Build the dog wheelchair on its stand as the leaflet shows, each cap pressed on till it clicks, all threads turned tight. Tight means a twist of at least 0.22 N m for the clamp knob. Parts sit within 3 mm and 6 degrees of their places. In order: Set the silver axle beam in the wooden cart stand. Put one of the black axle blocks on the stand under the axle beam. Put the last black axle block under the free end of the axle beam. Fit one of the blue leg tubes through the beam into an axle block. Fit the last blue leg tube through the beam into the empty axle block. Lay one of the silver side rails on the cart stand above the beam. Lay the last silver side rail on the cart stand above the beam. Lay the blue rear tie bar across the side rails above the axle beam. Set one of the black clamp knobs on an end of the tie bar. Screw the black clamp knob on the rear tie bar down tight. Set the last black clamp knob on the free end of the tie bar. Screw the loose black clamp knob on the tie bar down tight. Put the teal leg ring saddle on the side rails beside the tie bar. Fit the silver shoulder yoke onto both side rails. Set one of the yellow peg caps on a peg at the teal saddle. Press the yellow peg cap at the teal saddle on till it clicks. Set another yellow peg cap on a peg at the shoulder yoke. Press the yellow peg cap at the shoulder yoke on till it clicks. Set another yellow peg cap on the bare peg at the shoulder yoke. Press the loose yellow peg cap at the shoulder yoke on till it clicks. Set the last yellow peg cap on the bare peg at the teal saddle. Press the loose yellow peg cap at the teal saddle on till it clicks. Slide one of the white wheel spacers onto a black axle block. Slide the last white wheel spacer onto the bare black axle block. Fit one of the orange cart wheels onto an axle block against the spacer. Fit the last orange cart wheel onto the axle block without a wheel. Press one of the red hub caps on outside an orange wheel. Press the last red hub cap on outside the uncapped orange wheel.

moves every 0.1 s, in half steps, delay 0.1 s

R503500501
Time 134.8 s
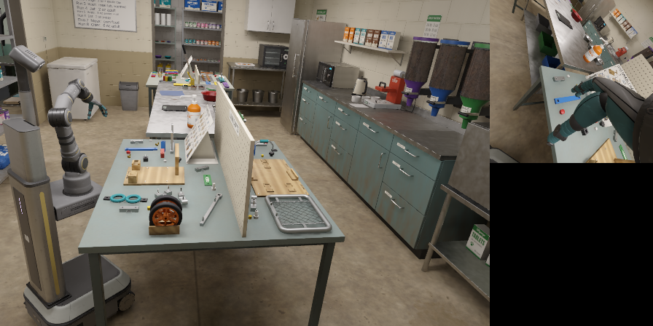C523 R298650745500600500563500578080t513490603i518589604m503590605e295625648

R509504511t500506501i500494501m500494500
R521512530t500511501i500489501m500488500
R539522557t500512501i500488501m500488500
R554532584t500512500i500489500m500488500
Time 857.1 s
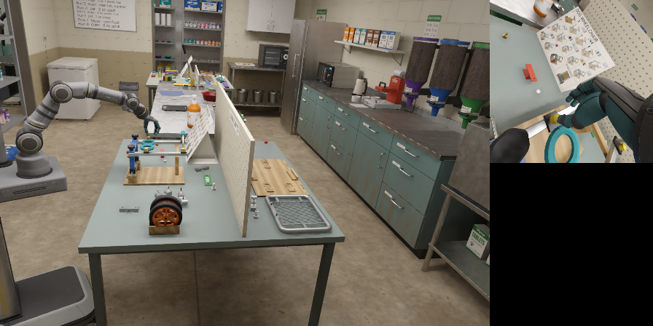C523 R388655702500600500577500564028t513519605i518559605m503560605e303594645

hold
R502500499
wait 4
R502500499
R504502498
R504504498
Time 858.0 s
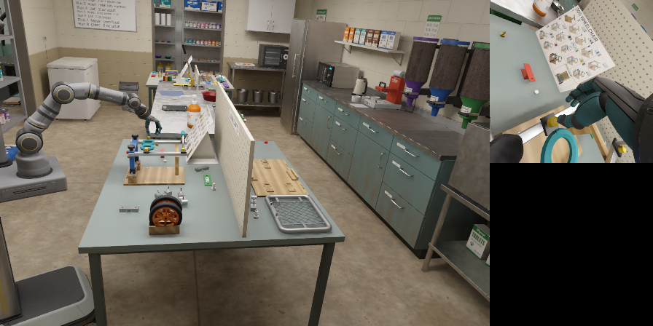C523 R389655702500600500577500564028t513519605i518559605m503560605e303595645

R502506499
R502508499
R499508498
R499512498
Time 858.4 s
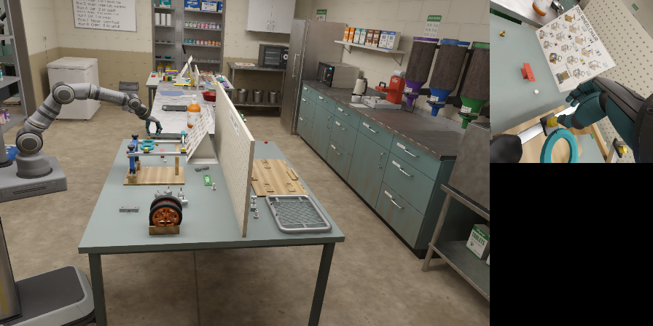C523 R389656702500600500577500564027t513519605i518559605m503560605e303595645

R500514500
R502516499t500499500
R502520499
R502522499t500498500
R502524499
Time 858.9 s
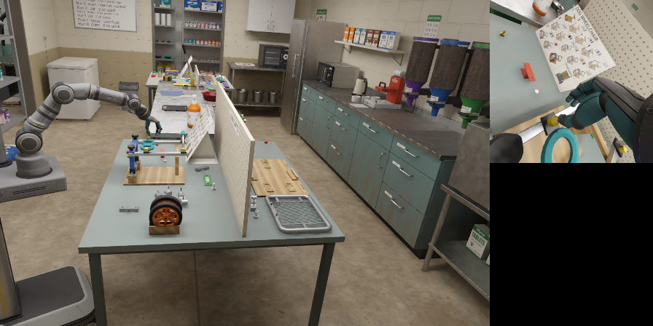C523 R389656702500600500577500564027t513520604i518559605m503560605e303595645

R503528501
R503530501t500497501
R503532501
R503534501t500496502
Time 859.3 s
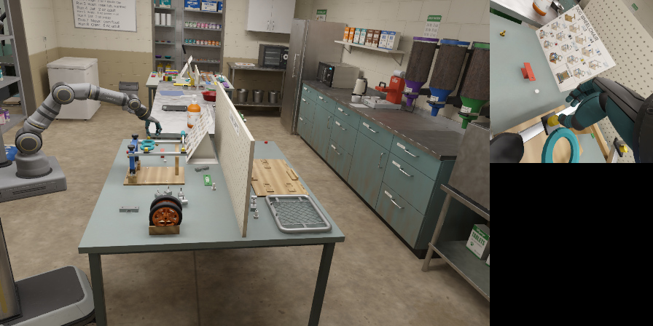C523 R389656702500600500577500564026t513521603i518559605m503560605e304595645

R503536501
R503540501t499495502
R503542501
R503546501t499494502
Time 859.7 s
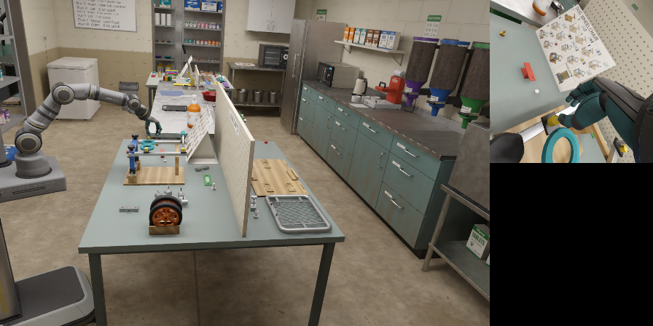C523 R389656702500600500577500563026t513521604i518559605m503560605e304596645

R503548501t499493502
R505504502
hold
R505504502t499492502
Rt500494501
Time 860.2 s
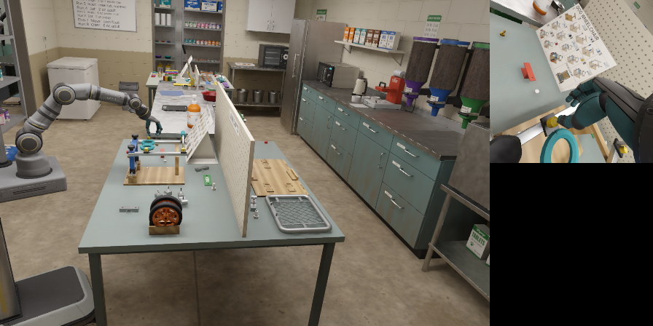C523 R389656702499600499577501564030t512517605i518559605m503560605e304596646

Rt500496501
hold
R499506498t500496501
R498504496
R498500496t500497500
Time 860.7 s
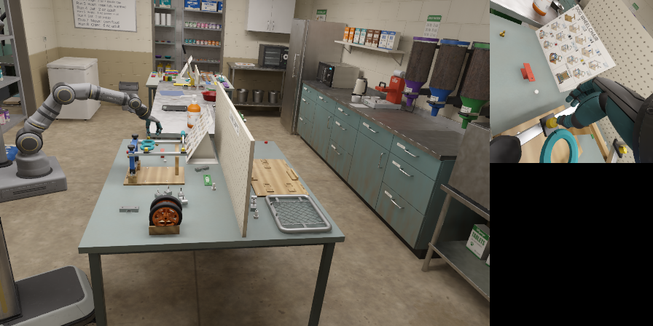C523 R389655702500600500577500564029t513518606i518559605m503560605e303595645

R499496498
R500494500
Rt500500499
Rt500503499
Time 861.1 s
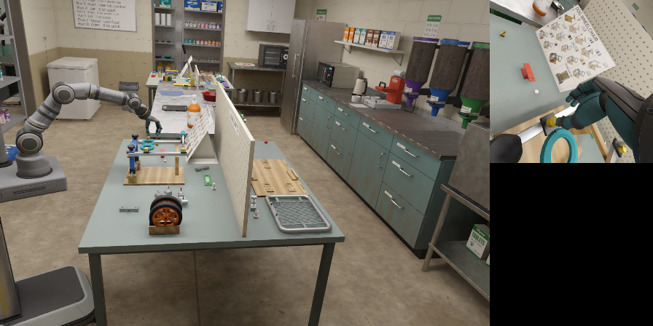C523 R389655702500600500577500564031t512515605i518559605m503560605e303595645

hold
R501498497t500503500
hold
Rt500501500
hold
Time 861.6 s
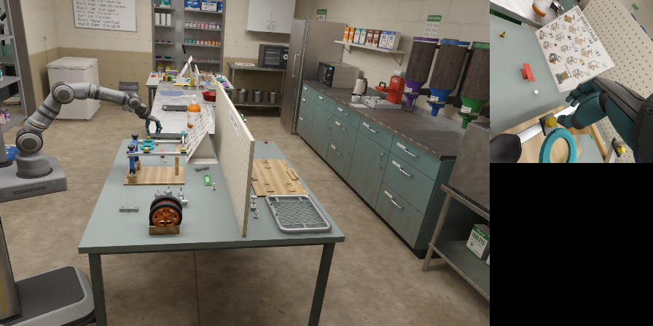C523 R389655702500600500577500564028t513519605i518559605m503560605e303595645

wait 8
R500502500
hold
R498506501
R498506501
R500508500
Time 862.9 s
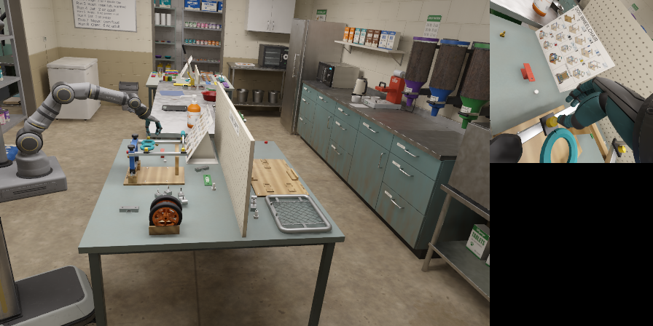C523 R389655702500600500577500564028t513519605i518559605m503560605e303595645

R500508500
R502510499
R502512499
R502514499
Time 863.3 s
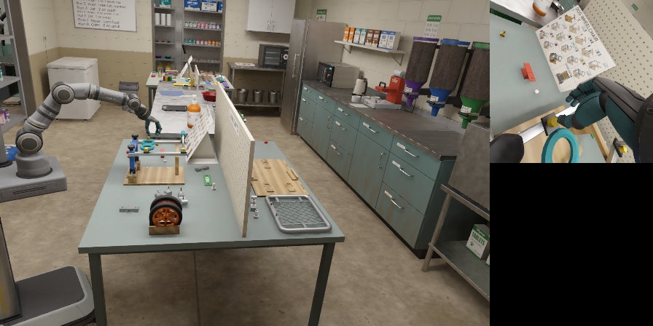C523 R389656702500600500577500564028t513519604i518559605m503560605e303595645

R502518499
R502520499
R502522499
R502526499
R502528499
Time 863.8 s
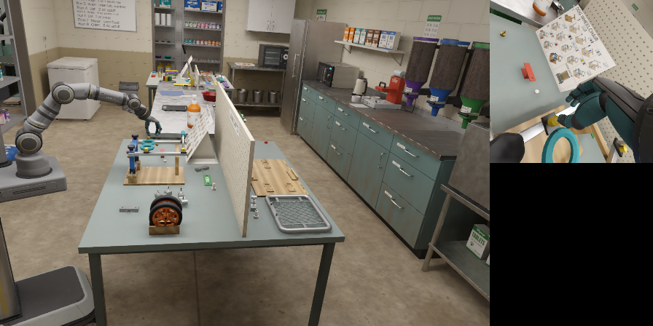C523 R389656702500600500577500564026t513520604i518559605m503560605e303595645

R503530501
R503532501t499497501
R503536501t499496501
R503538501
R503540501t499495501
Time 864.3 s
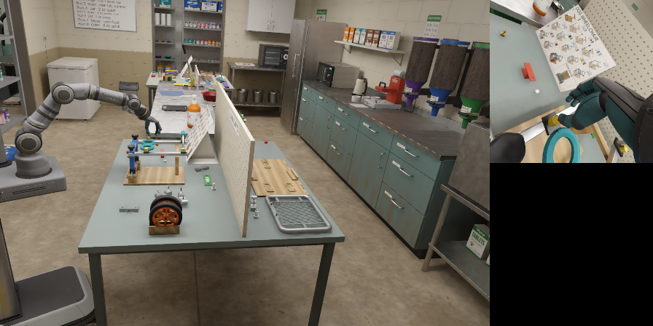C523 R388656702500600500577500564026t513521604i518559605m503560605e303595645

R503544501t499495502
R503546501t499494502
R503548501
R505504502t500493503
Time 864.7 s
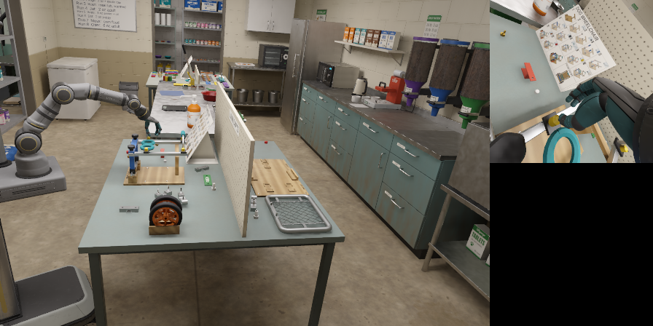C523 R388656702500600500577500563026t512521603i518559605m503560605e304595646

hold
hold
Rt500495501
hold
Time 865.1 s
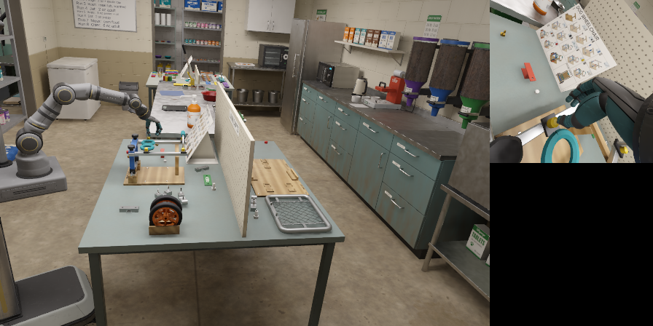C523 R389656702499600499577501564028t513518605i518559605m503560605e303595645

hold
R498502496
R498500496
R498496496t500496500
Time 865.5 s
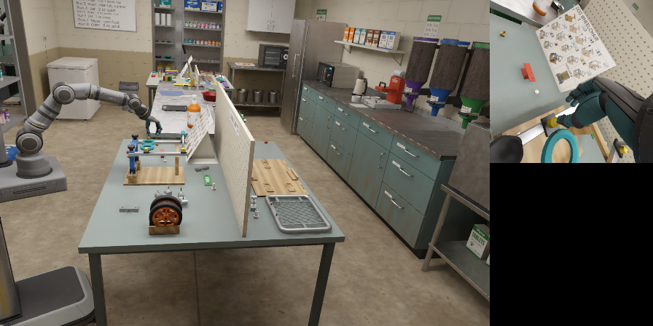C523 R389656702500600500577500564029t513518605i518559605m503560605e303595645

R499492498
Rt500500499
R502494499t500503499
Rt500504499
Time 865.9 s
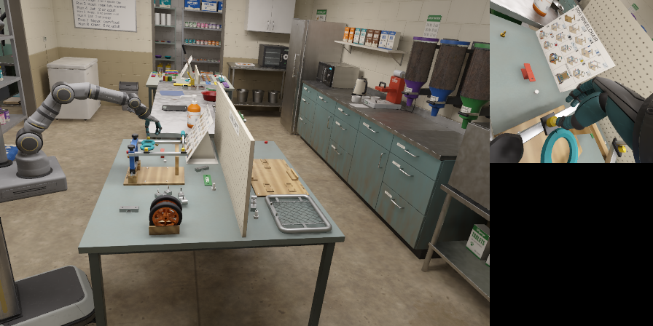C523 R389655702500600500577500564031t513516605i518559605m503560605e303595645

hold
hold
R502478495t500503500i500498500m500497500
R504460483500502500500t500505499i500497499m500498499
R515458448500508500500t502519495i499488497m500493498
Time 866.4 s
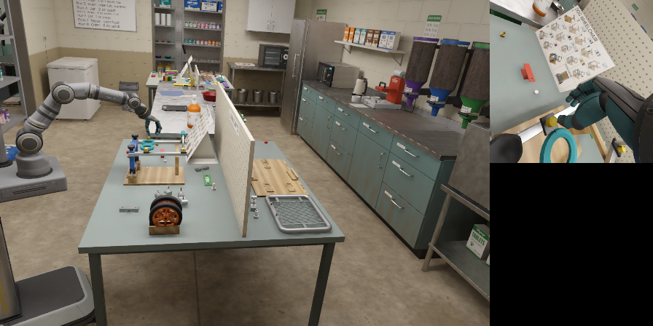C523 R389653701500600500577500564026t513520604i518558605m503558605e302594645

R524472412500514500500t500504500i500498500m500498500
R534490378500518500500t501515496i500491498m500494499
R538498363500520500500t499492502i500505502m500502501
R542502355500522500500
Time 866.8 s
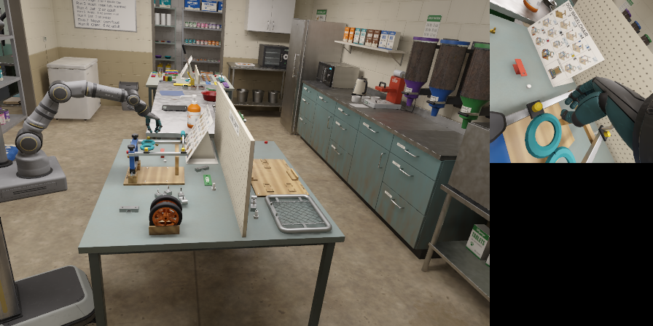C523 R392649690500600500581500559009t513531603i518552604m503554604e301592641

R543504352500522500500
R541504353500522500500
R540504351500522500500
R541504353500522500500
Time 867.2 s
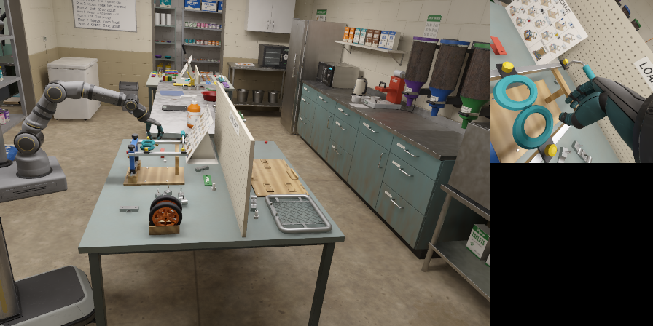C523 R400649664500600500588500547021t513523604i517556606m503556605e302591633

R540504351500522500500
R541504353500522500500
R541502353500522500500
R541504353500524500500
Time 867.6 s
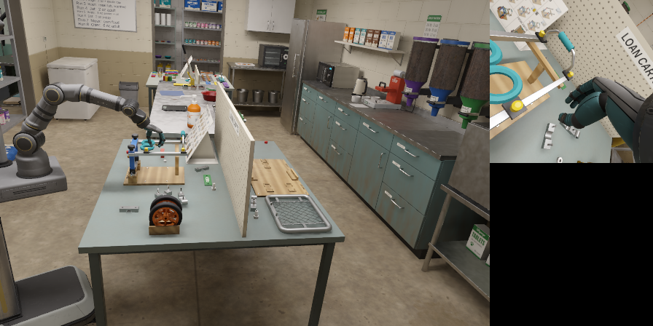C523 R406650639500600501593500536021t513523604i517556606m503556605e306593627

R541506353500524500500
R542512355499524498500
R540524362497522499500
R531560392497516499500
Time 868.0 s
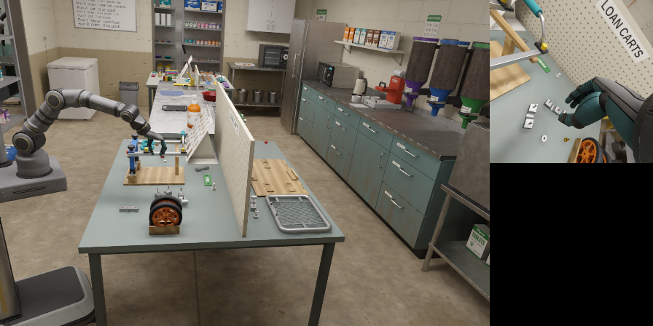C523 R413651615500600501597500523021t513523604i517556606m503556605e313599620

R521598426500510500500
R511630463
R505644485
R500642496
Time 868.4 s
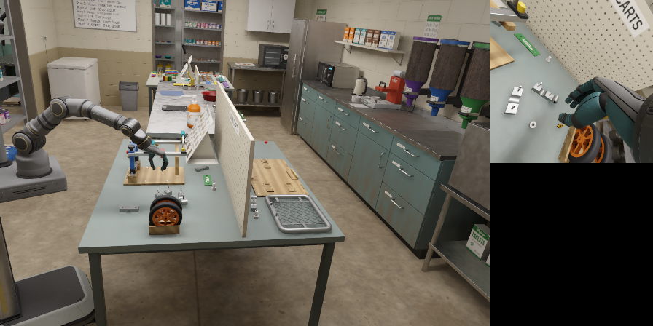C523 R417667603500600501599500517021t513523604i517556606m503556605e318606615

R500630500
R500604500
R498576501
R500542500
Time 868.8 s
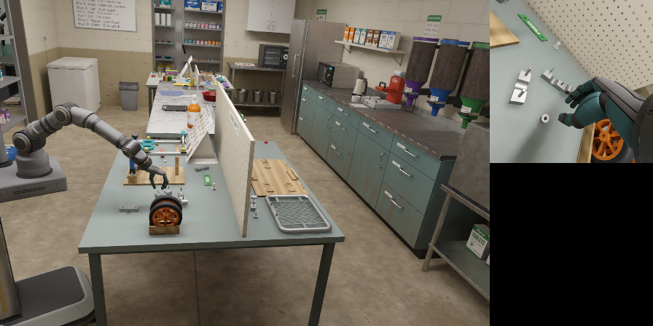C523 R417688603500600501599500517021t513523604i517556606m503556605e321611612

hold
hold
R501500502
hold
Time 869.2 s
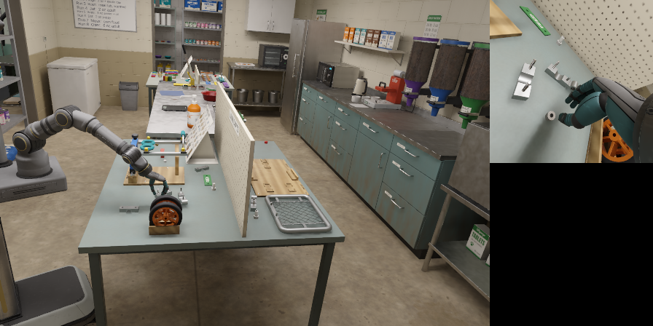C523 R417691603500600501599500517021t513523604i517556606m503556605e322612612

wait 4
R498520501498500501500t500495500i500505500m500505500
R499540503
R499556503
R501558502
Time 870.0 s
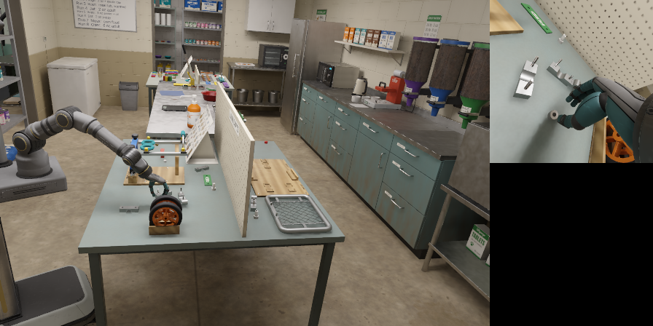C523 R417695603500600500599500517029t512519604i517561606m503561605e323613612

R500554500
R500548500
R500532500
hold
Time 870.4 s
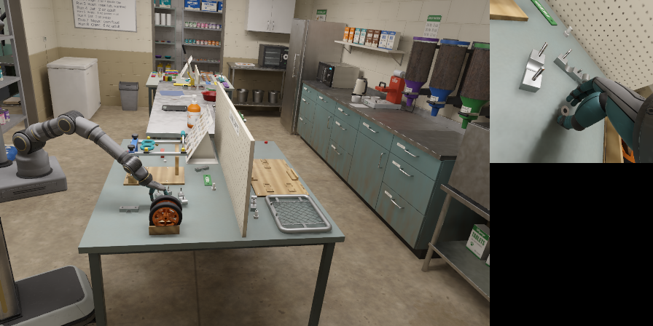C523 R417704603500600500599500517031t512518604i517561606m503561605e325618610

hold
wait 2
Rt500505500i500494500m500495500
hold
Ri500494500m500495500
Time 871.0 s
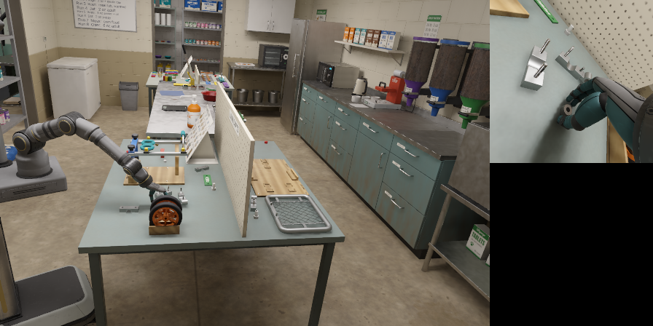C523 R417705603500600500599500517029t512519604i517560606m503560605e325619610

Rt500504500i500494500m500495500
Ri500494500m500495500
Rt500503500i500494500m500495500
Rt500504500i500493499m500495500
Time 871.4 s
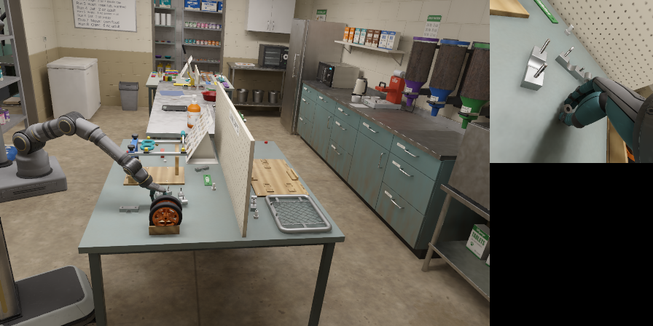C523 R417705603500600500599500517016t513524604i517552606m503553605e325619610

Rt500499500i500499499m500495500
Rm500494500
Rt501505499i500496499m500499499
Rt501511498i500493499
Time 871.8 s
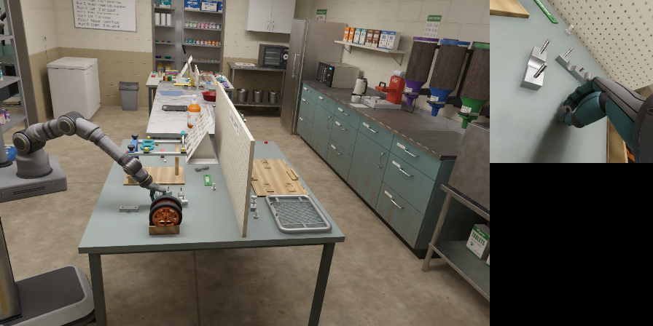C523 R417705603500600500599500517014t512522605i517550605m503549606e325619610

Rt500508498i500495499
hold
Ri500495498m501498499
Rt501507499
